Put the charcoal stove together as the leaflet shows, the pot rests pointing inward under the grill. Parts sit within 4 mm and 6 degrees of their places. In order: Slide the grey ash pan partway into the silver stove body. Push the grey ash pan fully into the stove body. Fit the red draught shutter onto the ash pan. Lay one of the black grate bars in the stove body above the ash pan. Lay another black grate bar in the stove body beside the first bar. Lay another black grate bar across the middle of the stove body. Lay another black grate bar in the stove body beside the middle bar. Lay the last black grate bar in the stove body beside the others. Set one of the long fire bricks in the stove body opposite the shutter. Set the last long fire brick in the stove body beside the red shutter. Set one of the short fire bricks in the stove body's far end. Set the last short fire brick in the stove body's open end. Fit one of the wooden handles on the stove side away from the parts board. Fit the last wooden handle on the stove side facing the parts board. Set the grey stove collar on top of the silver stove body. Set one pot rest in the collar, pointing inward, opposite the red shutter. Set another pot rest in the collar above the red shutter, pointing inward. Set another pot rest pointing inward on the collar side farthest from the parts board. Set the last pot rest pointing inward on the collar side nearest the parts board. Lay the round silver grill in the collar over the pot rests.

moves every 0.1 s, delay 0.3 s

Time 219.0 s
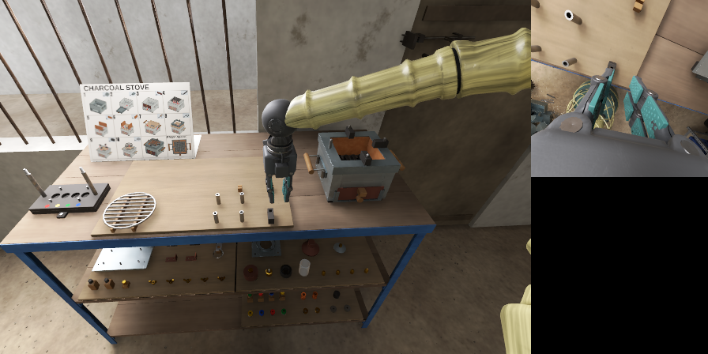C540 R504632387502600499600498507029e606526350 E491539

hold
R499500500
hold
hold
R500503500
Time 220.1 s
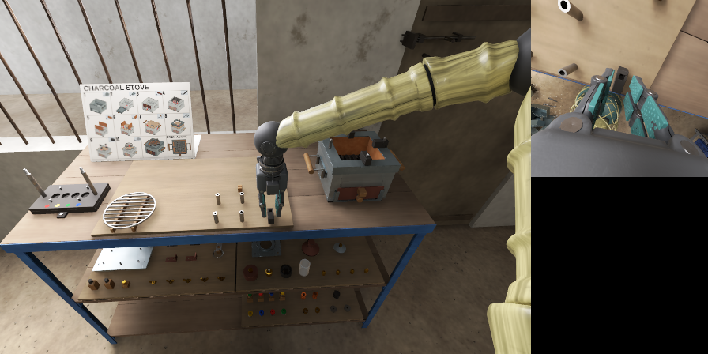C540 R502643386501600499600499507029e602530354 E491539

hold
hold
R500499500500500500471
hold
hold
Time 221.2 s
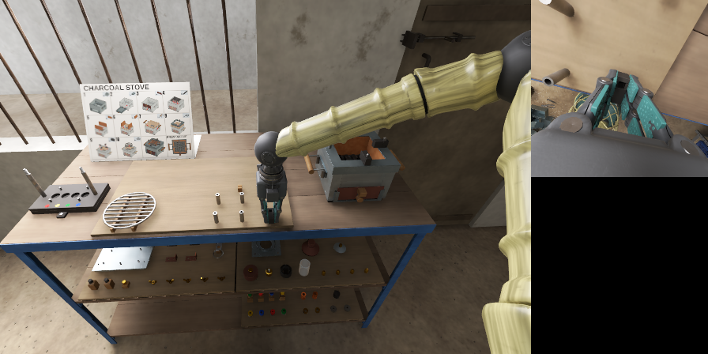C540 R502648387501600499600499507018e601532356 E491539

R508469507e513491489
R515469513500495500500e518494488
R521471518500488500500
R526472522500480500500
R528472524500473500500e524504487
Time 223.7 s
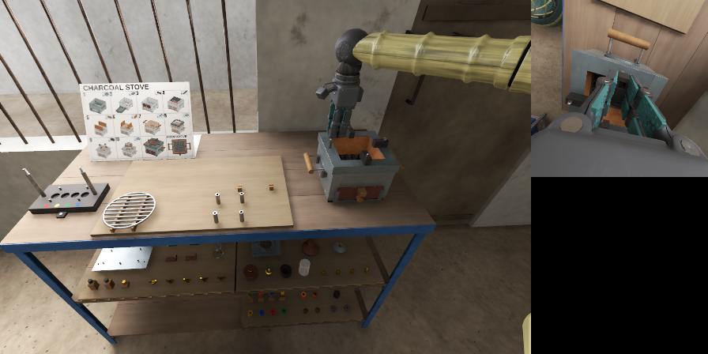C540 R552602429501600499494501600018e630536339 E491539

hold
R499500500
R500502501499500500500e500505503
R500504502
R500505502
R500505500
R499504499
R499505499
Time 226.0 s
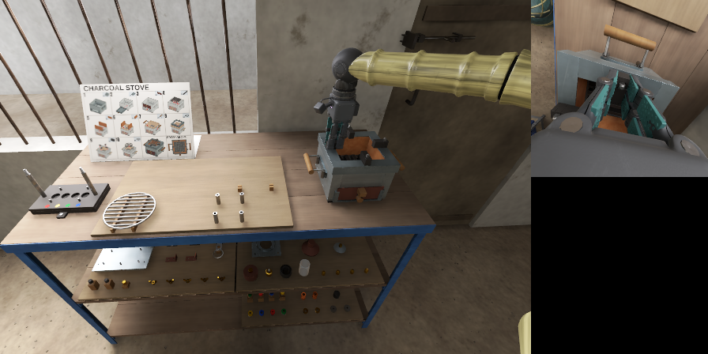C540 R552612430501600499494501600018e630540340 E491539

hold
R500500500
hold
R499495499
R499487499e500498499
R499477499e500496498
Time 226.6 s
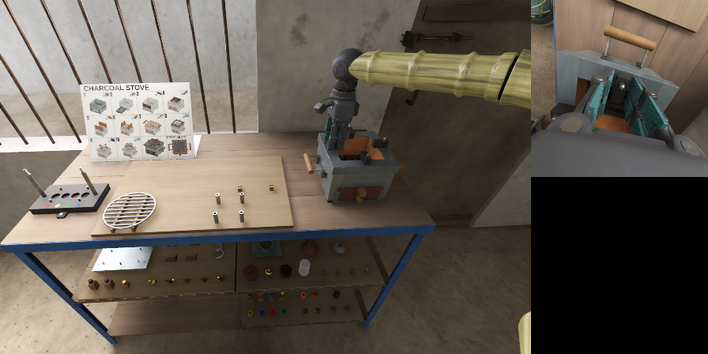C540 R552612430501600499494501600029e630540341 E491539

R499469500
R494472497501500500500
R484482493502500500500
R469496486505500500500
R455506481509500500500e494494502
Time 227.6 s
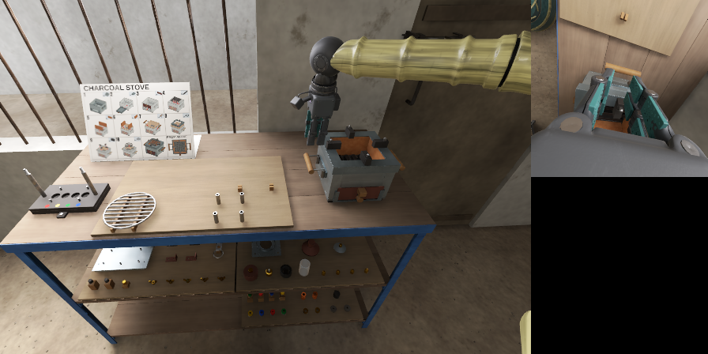C540 R531603421500599515494485599029e627533340 E491539

R438515473518500502500e463488518
R438516473518500502500e455489521
R438516473519499502500e447491524
R439516472519499502500e439494525
R439516473518500502500e431498526
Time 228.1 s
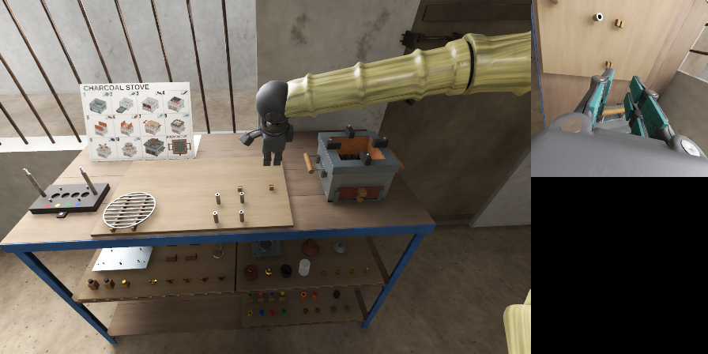C540 R495612406499586550494450586029e607525349 E491539

R440515473518500502500e424502524
R440515474518500501500e418505521
R442515474518500501500e417509517
R444515475518500501500e415513512
R445514475517499501500e415516506
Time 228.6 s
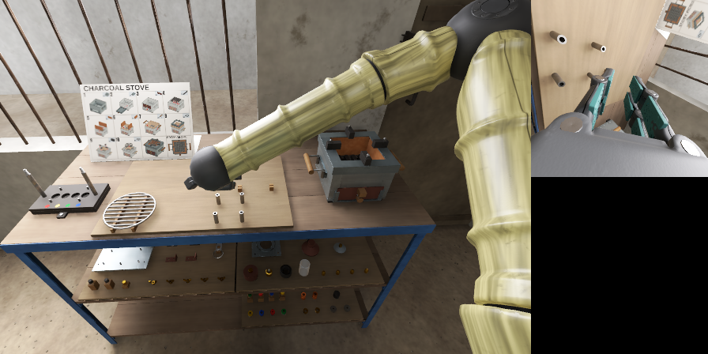C540 R463620391497564577495423564029e569524362 E491539

R445514475517499501500e414517500
R445514475517500502500e413520494
R444514474518500502500e413524488
R443515473518500501500e415527482
R442515473517500501500e418529476
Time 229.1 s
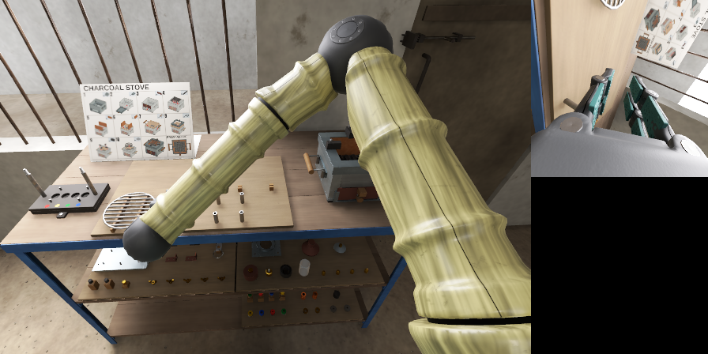C540 R436627380495539592496408539029e532531365 E491539

R442515473515500501500e424530472
R445516475511499501500e438533475
R453518480507499500500e461544488
R469523490503500500500e486553503
R484528500501500500500e496548506
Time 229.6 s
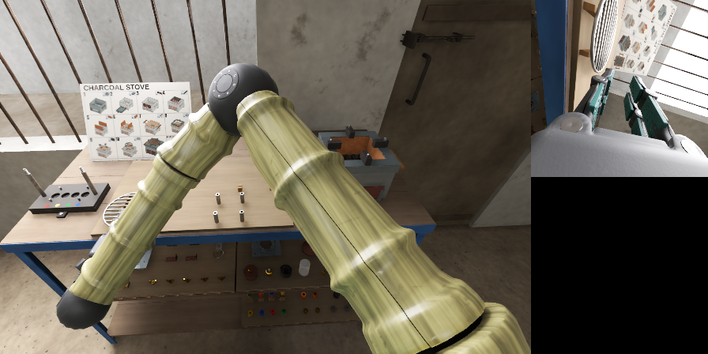C540 R403636364494508599499400508029e482549352 E491539

R495524505e498529503
R499515504e500514502
R501508502e502505502
hold
hold
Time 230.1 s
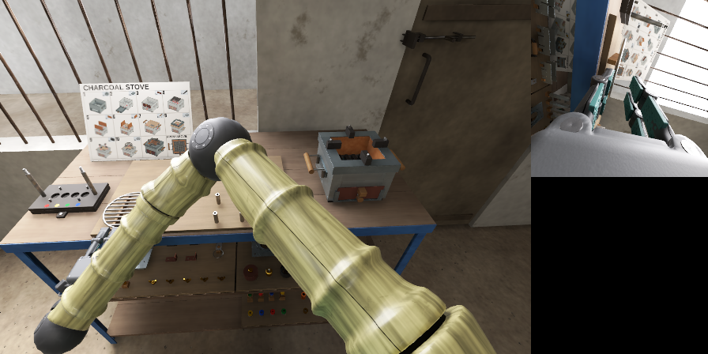C540 R393647362494505600499400505029e477569352 E491539

hold
R500499501500500500497
R500499503
R500499505
R500499505
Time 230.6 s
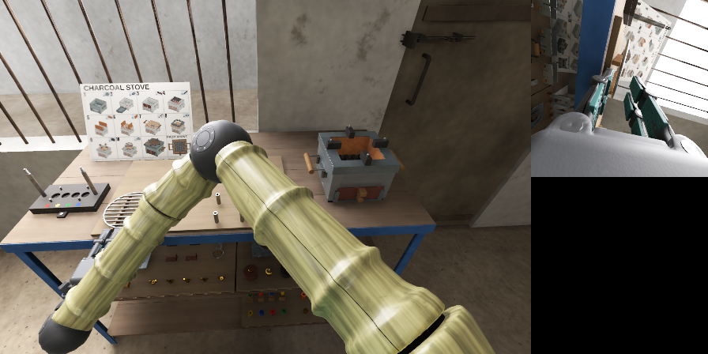C540 R393648363494505600499400505026e477569353 E491539

R500499505
R500498506500500499500
R500498506
R500499505
R500500505
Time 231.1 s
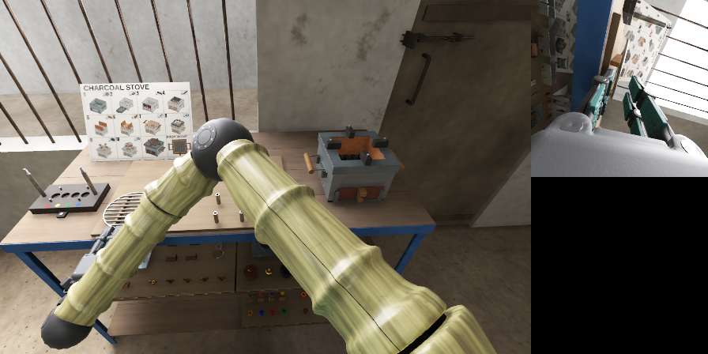C540 R393647365494505600498400505026e478568353 E491539

R500500506
R500500506
R500500505
R500500505
R500500506
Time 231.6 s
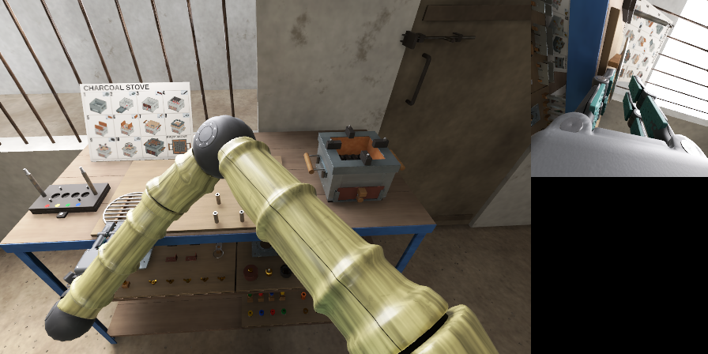C540 R393647369494505600498400505026e479567353 E491539

R500499506e502504502
R499499506
R500500506
R500500505
hold
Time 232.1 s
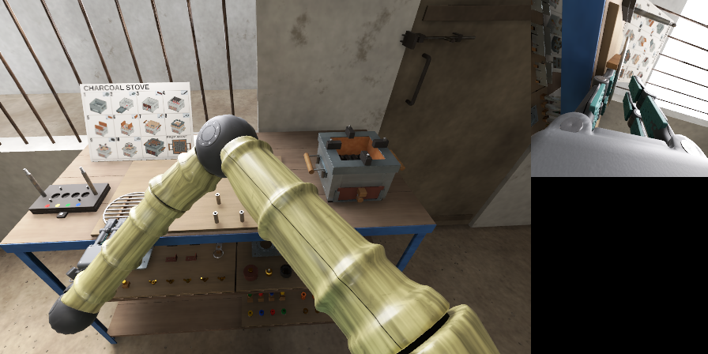C540 R393647372494505600498400505026e480567354 E491539

R500500501
hold
hold
R500500500500501500474
hold
hold
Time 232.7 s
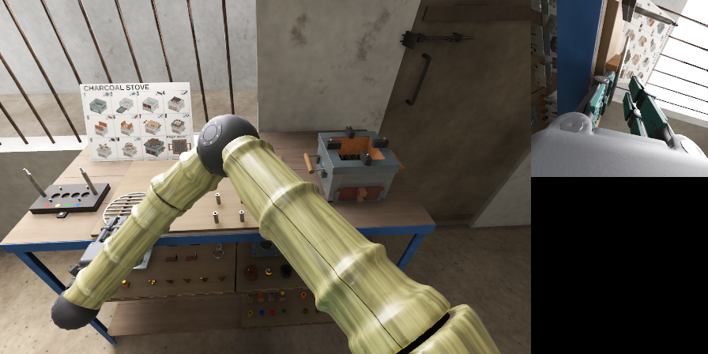C540 R393647373494505600498400505026e480567354 E491539

hold
hold
hold
R500491499
R501482500
R507473502e511480504
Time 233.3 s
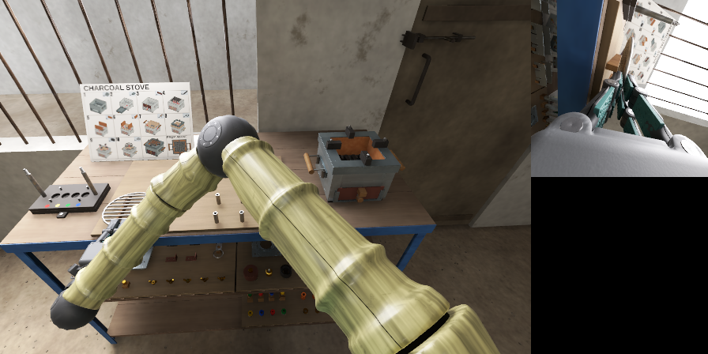C540 R393647373495505600498400505005e480567354 E491539

R513469504e511468501
R524473507e512461499
R534478509502502500500e516462500
R548481513501505500500e520460500
R558481516501507500500e521454496
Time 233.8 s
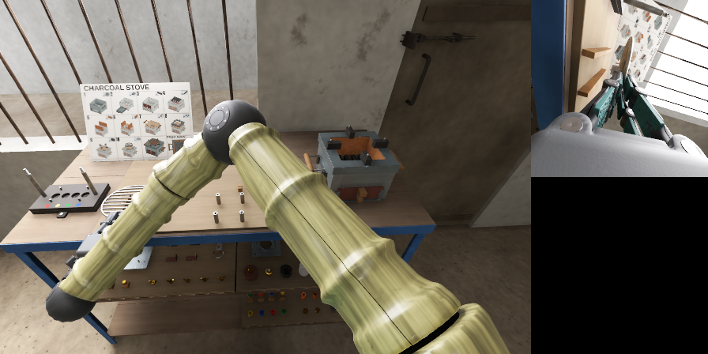C540 R397636374495506600498400506005e485554355 E491539

R564479517501509500500e525454496
R565479517500511500500e522453491
R565479518500511500500e522453489
R564478517500511500500e523456488
R564478517500511500500e525460488
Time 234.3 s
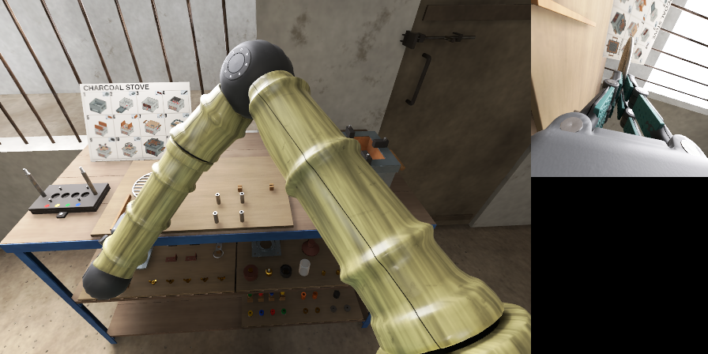C540 R422627381503506600498400506005e495535355 E491539

R565479518500511500500e525461485
R565479518501511500500e525463484
R565479517501511500500e522463482
R565478517501511500500
R565478517500511500500
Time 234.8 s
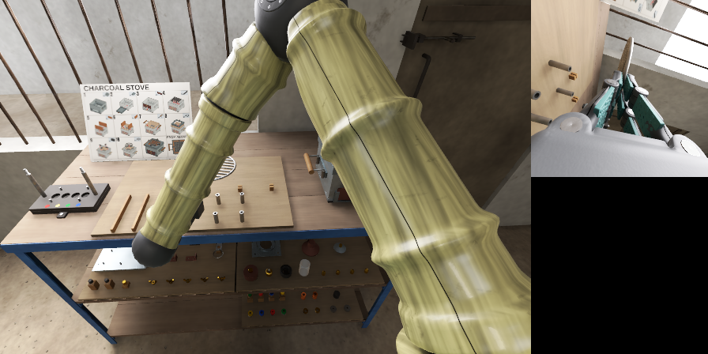C540 R456616390522507597500400508005e509512348 E491539

R566480518500511501500e547481496
R566480518501511500500e549484497
R565482518500510500500e547486496
R565483518500510500500e545487494
R566486517501511500500e544491494
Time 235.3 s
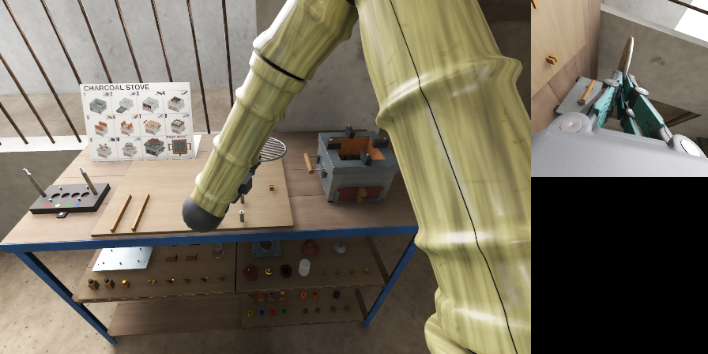C540 R494604400542509591503400508005e534494342 E491539

R567489517501511500500e542494494
R566491518500510500500e542495494
R565491518500509500500e540496493
R560493516501507499500e537498493
R553496514501505499500e532500494
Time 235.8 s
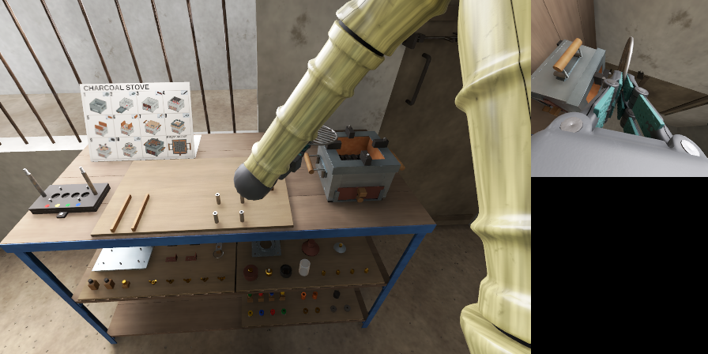C540 R530597410558510581505400508005e558489338 E491539

R539506510e521506501
R524516507e510512509
R510519504
R503514502
R500506499
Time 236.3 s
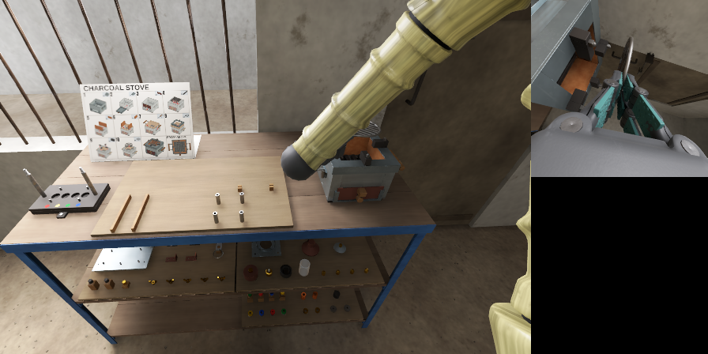C540 R557597417565510575506401508005e573491338 E491539

R499501498
hold
hold
R500501500501501499500
R501504499501502498500
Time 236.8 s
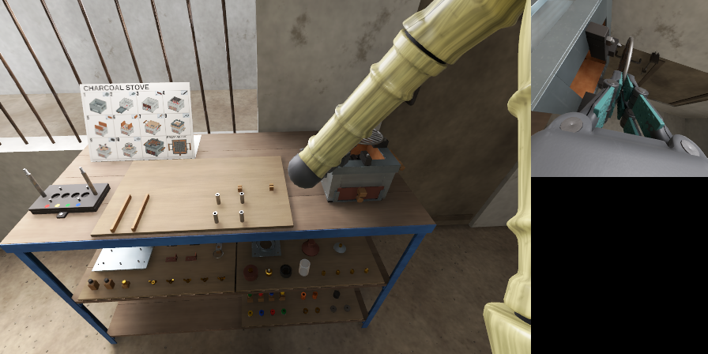C540 R559602418565510575506400508005e573493340 E491539

R501507499501502498500
R501508499
R501508499
R500507499
hold
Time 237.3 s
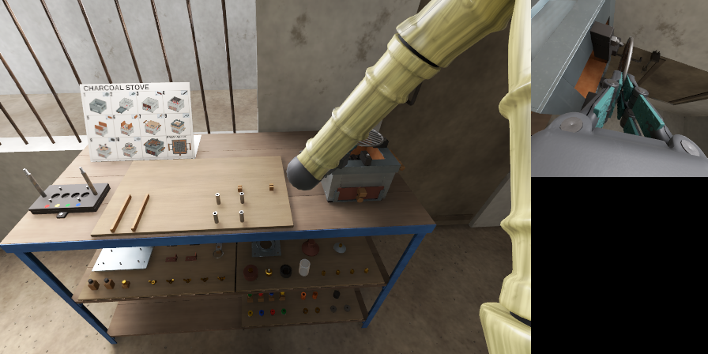C540 R559605417567508574505400507005e571496342 E491539

hold
hold
R500503499500501500510
R500506499500501500507
R500508500e502507505
